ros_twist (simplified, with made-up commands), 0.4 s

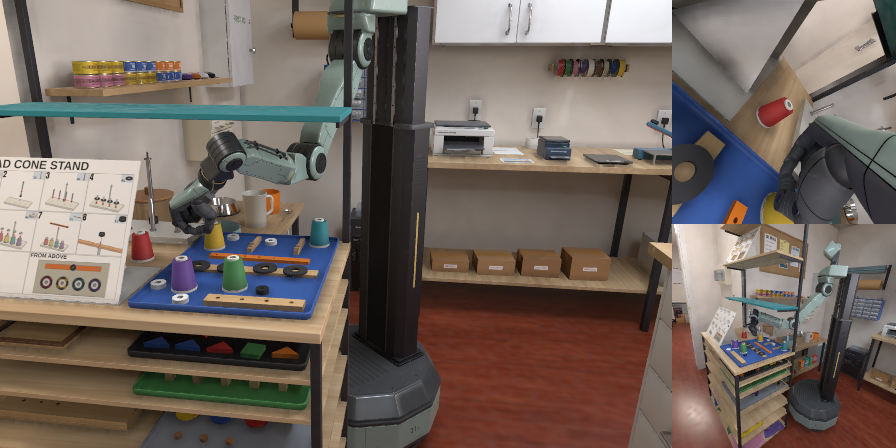R 658 130 916, -27 -21 -94, 61 -79 0, 0, tips 21 49 126, 26 61 129, 8 53 78, -14 51 69. Base. Camera 1096 1293 1327, -57 -76 -31, -80 60 0

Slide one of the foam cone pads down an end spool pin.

twist: {linear: {x: 0.000, y: 0.000, z: 0.000}, angular: {x: 0.00, y: 0.00, z: 0.00}}
gripper: {position: 0.017}
thumb: {thumb_x: -0.009, thumb_y: -0.074, thumb_z: 0.051}
index: {index_x: -0.007, index_y: 0.090, index_z: 0.061}
middle: {middle_x: -0.002, middle_y: -0.003, middle_z: 0.064}
ring: {ring_x: 0.000, ring_y: -0.001, ring_z: 0.001}
cmd_vel: {linear: {x: 0.000, y: 0.000}, angular: {z: 0.000}}
